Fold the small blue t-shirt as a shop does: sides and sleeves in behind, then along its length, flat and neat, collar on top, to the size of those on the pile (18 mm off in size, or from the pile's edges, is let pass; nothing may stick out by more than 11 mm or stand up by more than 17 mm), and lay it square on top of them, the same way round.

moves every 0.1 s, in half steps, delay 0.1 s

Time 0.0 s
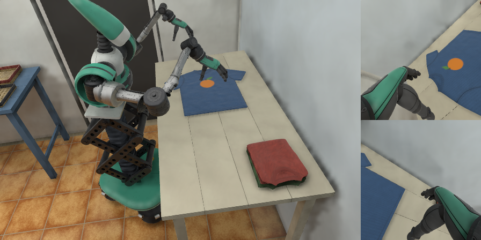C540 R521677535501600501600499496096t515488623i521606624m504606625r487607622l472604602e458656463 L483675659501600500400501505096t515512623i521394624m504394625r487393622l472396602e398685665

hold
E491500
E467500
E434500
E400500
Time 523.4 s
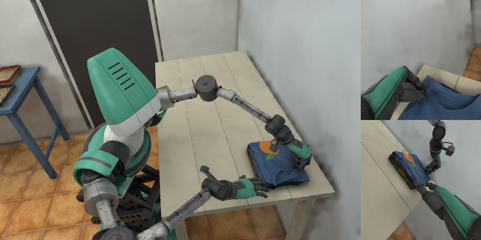C540 R536723390517598505587483545030t564598578i526638603m504648607r483636607l461613595e440674324 L596723421506600497411507545000t515462626i522449626m504450626r487453622l472451610e511666493

Rl500505494
Rr500502498l499504495
hold
hold
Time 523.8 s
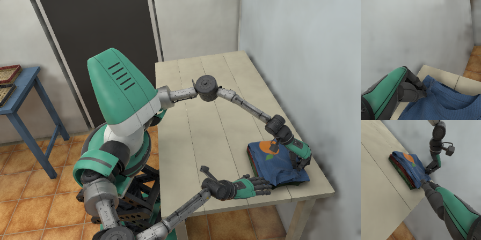C540 R536723390517598505587483545030t556604574i527644597m505653602r483644598l461622586e440674324 L596723421506600497411507545000t515462626i522449626m504450626r487453622l472451610e511666493

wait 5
R502500508
R507500519
R513500532
R515500540
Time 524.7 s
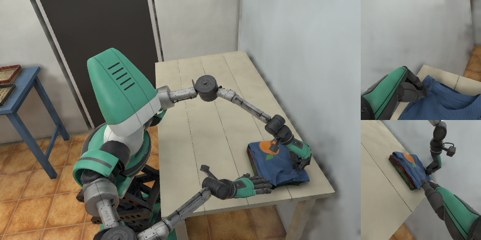C540 R537723393517598505587483545030t556604574i527644597m505653602r483645597l460623585e443674326 L596723421506600497411507545000t515462626i522449626m504450626r487453622l472451610e511666493

R515502544
R518506545e535494523
R516508542e533494524
R514508538
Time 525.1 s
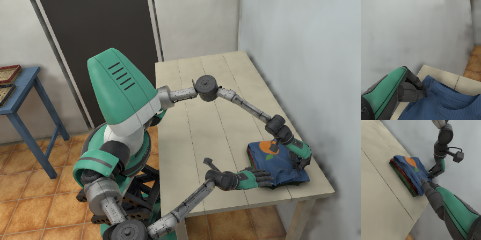C540 R540724401517598505587483545030t556604574i527644597m505653602r483645597l460623585e449673329 L596723421506600497411507545000t515462626i522449626m504450626r487453622l472451610e511666493

R512510535
R510514531
R511520526
R508528521
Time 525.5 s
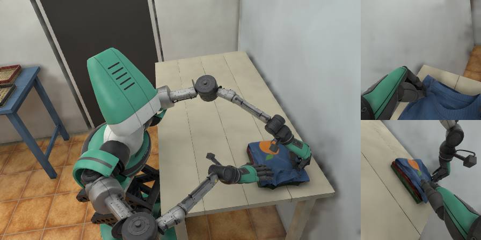C540 R543726408517598505587483546030t556604574i527644597m505653602r483645597l460623585e454674334 L596723421506600497411507545000t515462626i522449626m504450626r487453622l472451610e511666493

R504534514
R501536506
R501534502
R498530501e504508502
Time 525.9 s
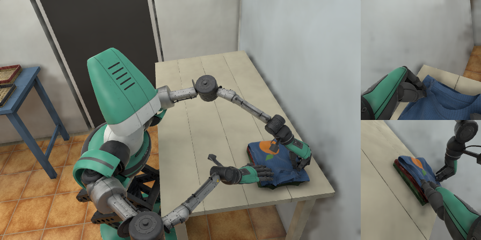C540 R544733411517598505587483545030t556604574i527644597m505653602r483645597l460623585e457677336 L596723421506600497411507545000t515462626i522449626m504450626r487453622l472451609e511666493

R498520501
R500512500
Ri500499501m499499501
R499504498
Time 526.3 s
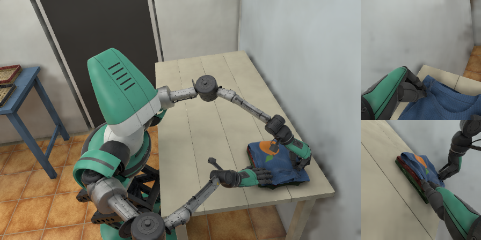C540 R544737412518598505587482545031t556604574i527645596m505654601r483645597l460623585e458679336 L596723421506600497411507545000t515462626i522449626m504450626r487453622l472451610e511666493

Ri500498501m499499502 L501500497
Ri500498502 L501500495
Rm500498503 L500500493
Ri500498502 L501500490
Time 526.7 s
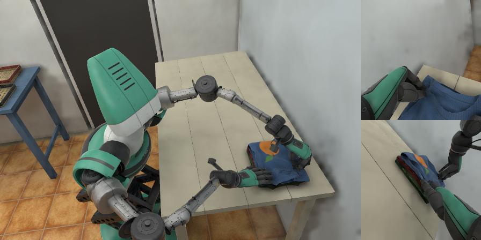C540 R544737412518598506587482545031t556604574i527644595m504655600r483645597l460623585e458679336 L596723421506600497411507545000t515462626i522449626m504450626r487453622l472451610e511666493

Rm500497503 L501500490
Ri500498502 L501500490
L501498490
L501498490
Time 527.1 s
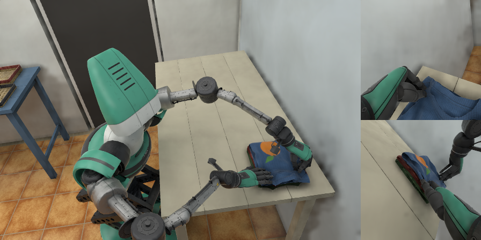C540 R544737411518598505587482545030t556604574i527643597m504653602r483645597l460623585e458679336 L596723419506600497411507545000t515462626i522449626m504450626r487453622l472451610e511666491

L502500492
L501500495
L501500497
Ri500500501
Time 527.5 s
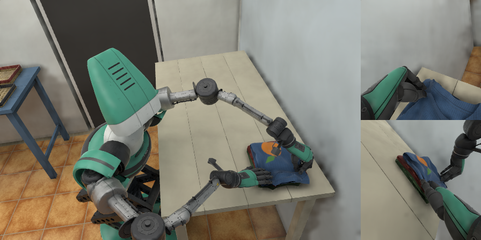C540 R544737411518598505587482545029t556604574i527643597m504653602r483645597l460623585e458679336 L597723417506600497411507545000t515463626i522449626m504450626r487453622l472451610e511667489

hold
hold
hold
hold
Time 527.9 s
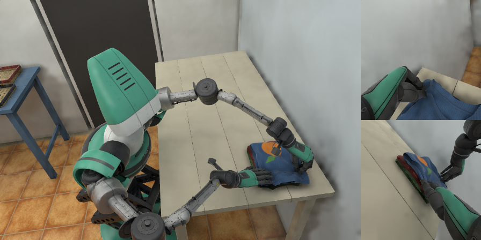C540 R544737411518598505587482545030t556604574i527643597m504653602r483645597l460623585e458679336 L597723417506600497411507545000t515463626i522449626m504450626r487453622l472451610e511667489

hold
hold
Ri500499500
hold
Rm500499501
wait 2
Ri501500501
hold
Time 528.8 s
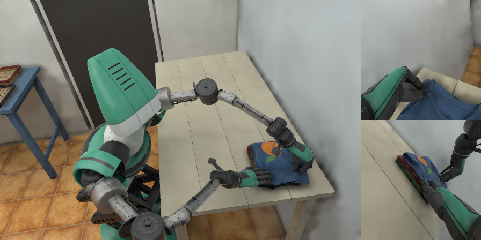C540 R544737411517598505587482545030t556604574i527643597m504653602r483645597l460623585e458679336 L597723417506600497411507545000t515463626i522449626m504450626r487453622l472451610e511667489

hold
hold
Rm500499502
hold
hold
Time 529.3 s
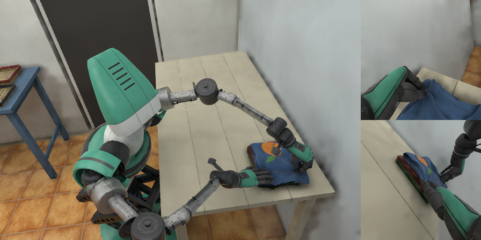C540 R544737411517598505587482545030t556604574i527644597m504654601r483645597l460623585e458679336 L597723417506600497411507545000t515463626i522449626m504450626r487453622l472451610e511667489

hold
Rm499499501 L502504499
Ri500499500 L504510500
L504512500
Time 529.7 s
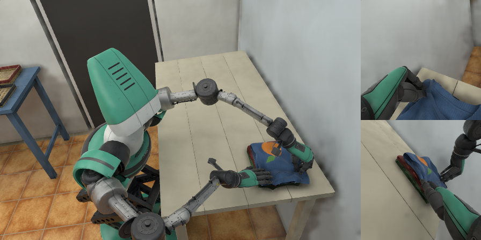C540 R544737411518598505587482545030t556604574i527643597m504654602r483645597l460623585e458679336 L597724417506600497411507545000t515463626i522449626m504450626r487453622l472451610e511668488

Rm500498502 L503512501
Ri500499501
hold
hold
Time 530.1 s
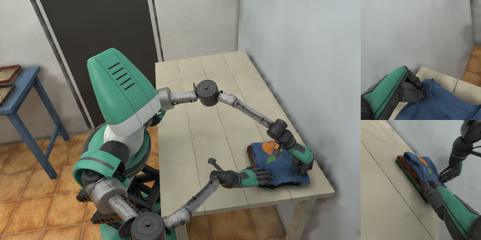C540 R544737411517598505587482545030t556604574i527643597m504653602r483645597l460623585e458679336 L597726417506600497411507545000t515463626i522449626m504450626r487453622l472451609e512669488

hold
Ri500500501m500498501
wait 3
Rm500498502
Rm501498503
hold
hold
Lt501484495i499505498m501500499r500496500l499496500
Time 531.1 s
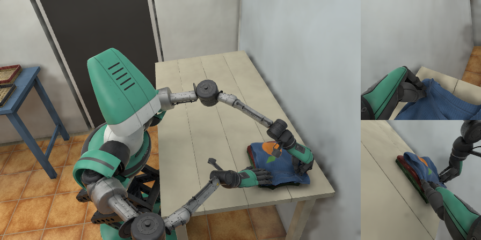C540 R544737411517598505587482545030t556604574i527644597m504653602r483645597l460623585e458679336 L597726417506600497411507545000t515463626i522449626m504450626r487453622l472451610e512669488

Lt501499498i499493501m500490500r500491500l499489501
Lt500510498i499489499m500484500r499482500l499483500
Lt501512498i499483500m500487500r500486500l501482500
Lt501513498i500485498m500490500r501492499l501490499
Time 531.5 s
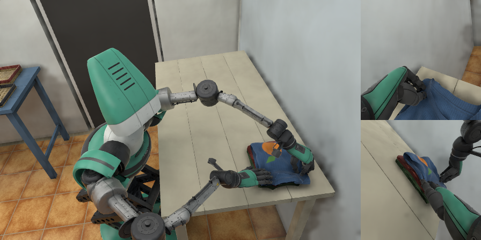C540 R544737411518598505587482545030t556604574i527643597m504653602r483645597l460623585e458679336 L597726417506600497411507545011t515467625i521443626m504438625r487440622l471438610e512669488

Ri500499500m500499502 Lt501510499i500491500r501494500l501495499
Lt500507499i500498500r500496500
hold
Lt500502500r499500500
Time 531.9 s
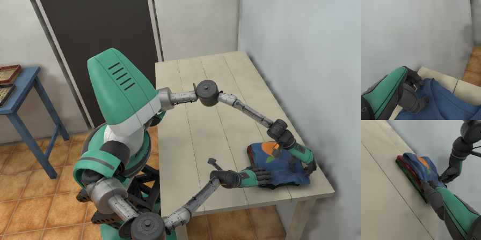C540 R544737411518598505587482545030t556604574i527643597m505653602r483645597l460623585e458679336 L597726417506600497411507545031t515478623i521432626m504432625r488432622l472430609e512669488

Lt500493500i500504499m500502499r500505500l500505500
Lt501483498i500508498m500504499
Lt502475494i500512496m500506498
R500494500i500500501m500498501 Li500509497m500506498r500502500l500502500
R501484497498498504500 Lt501493498i500504499m500504499r500503500l500503500
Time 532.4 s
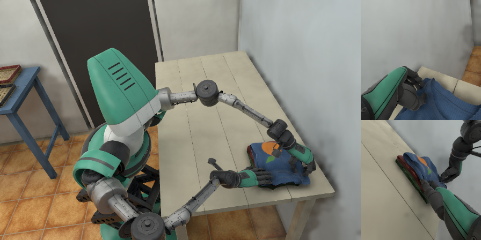C540 R544737411518598505587482545030t556604574i527643596m505653603r483645597l460623585e458679336 L597726417506600497411507545005t516459620i521442623m504437624r488437622l472435609e512669488

R500470496495498508500 Lt500503502i500499501m500501501r500503500l500503500
R501460495494498509500m499500500 Lt499506503i500499501r500503500l500503500
R502460496494498509500 Lt499507503i500498501r500503500l500503500
R505462497494496509500m500502499 Lt499506502i500499501r500503500
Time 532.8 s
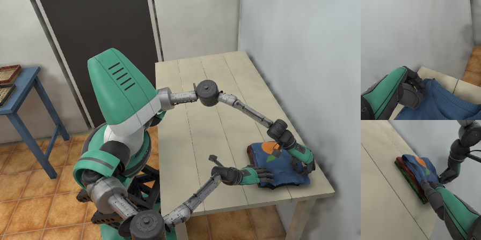C540 R544732410514599503587487547029t556604574i527643597m504652603r483645597l460623585e458675337 L597726417506600497411507545005t516460621i521441623m504439624r488440622l472438609e512669488

R506472499492496510500 Lt500505502m500500501l501502500
R510482497492498510500i500500499 Lt500504501i500499501
R525490499 Lr500501500l500501500
R542494500499500503500e524498528 Lt500502501m500501500r500501500l500501500
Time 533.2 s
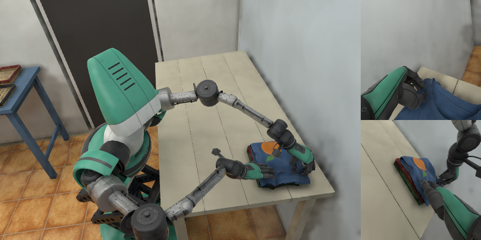C540 R545727409507600498587495549030t556604574i527643597m504654602r483645597l460623585e460672339 L597726417506600497411507545012t516466623i521440625m504438625r488443622l473441609e512669488

R551500499e526502531 Lt500502501l500501500
R551502499e526506531 Lr500501500
R535516500e517512520 Lr500501500l500501500
R518532499 L500498500
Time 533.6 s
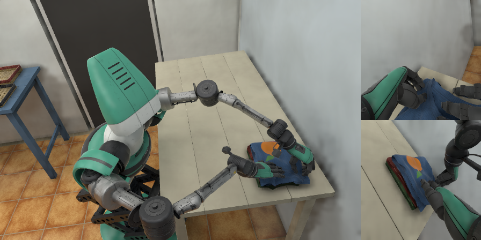C540 R555726409505600497587497549030t556604574i527643596m504654602r483645597l460623585e465672346 L597726417506600497411507545013t515468624i521439625m504439625r488444622l473442609e512669488

R506538499 L500488500
R500532500 L499476498
R498518501 L499458503
L499444505499504498500
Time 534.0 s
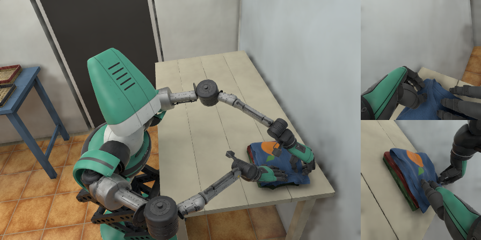C540 R557734409505600497587497549030t556604574i527643596m504654602r483645597l460623585e467676347 L597723417506600497411507545014t515468624i521439625m504439625r488444622l472442609e511667488

Rm500499500 L495442515498512497500t500504500i500495500m500494500r500492499l499489500
Rm500499499 L491452524494520494500t500506500i500493500m500492500l498488500e496478551
R500502500m500500499 L488456533492526491500m500494500r500491500l500491500
L482462544491528489500r500493501l501496500
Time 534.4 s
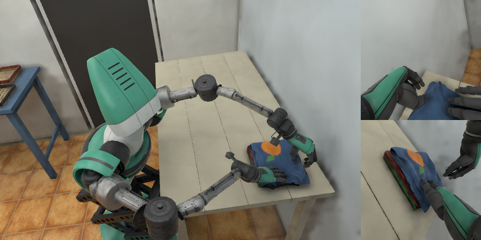C540 R557734409506600498587496549030t556604574i527643596m504653602r483645597l460623585e467676347 L597713420509599494415510551022t515471624i521435625m504435625r488439621l471434609e511664494

Ri500500501 L479464550492528491500
Rm500499501 L477470554490528492500
L476478557490528492500
Rm500499502 L475488560490528492500l500499500
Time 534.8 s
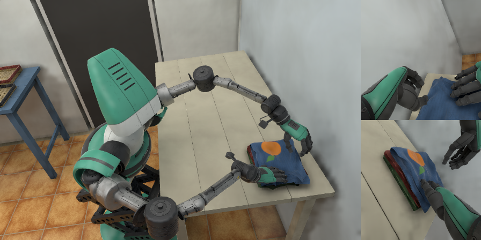C540 R557734409506600498587496549030t556604574i527644596m504654600r483645597l460623585e467676347 L593705429514598486428520566027t515474624i521432625m504432625r488432622l472430609e509663512

L478494556490528492500
L480498552489528493500
Rm500498502 L480502552485528495500
L481504554484528496500
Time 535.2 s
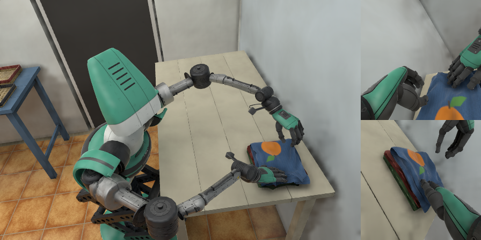C540 R557734409506600498587496549030t556604574i527644597m504654601r483645597l460623585e467676347 L588703441517595476444530577027t515474624i521432625m504432625r488432622l472429609e505670527

L482504555482526494500e479536543
L484504554482526494500e480532536
L482506555484526493500
L482508555484526493500
